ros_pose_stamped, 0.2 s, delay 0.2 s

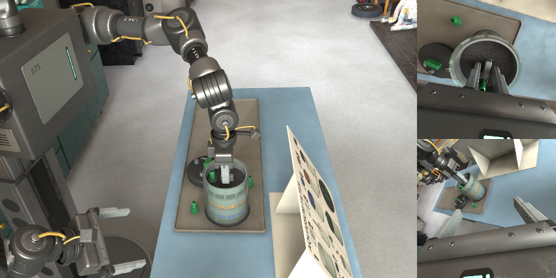R 447 -322 239, 57 66 -49, 55 -75 -37, 110. L 584 1 148, 0 0 -100, 17 -99 0, 25. Camera 779 -793 901, -23 76 -60, 97 24 -6
right_pose: {position: {x: 0.4469, y: -0.3220, z: 0.2388}, orientation: {x: -0.844, y: -0.176, z: -0.404, w: 0.306}}
right_gripper: {position: 0.1100}
left_pose: {position: {x: 0.5841, y: 0.0005, z: 0.1484}, orientation: {x: -0.997, y: -0.083, z: 0.000, w: 0.000}}
left_gripper: {position: 0.0254}

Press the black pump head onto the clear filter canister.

right_pose: {position: {x: 0.4469, y: -0.3220, z: 0.2390}, orientation: {x: -0.843, y: -0.176, z: -0.405, w: 0.307}}
left_pose: {position: {x: 0.5845, y: 0.0000, z: 0.1569}, orientation: {x: -0.997, y: -0.083, z: 0.000, w: -0.001}}
left_gripper: {position: 0.0244}
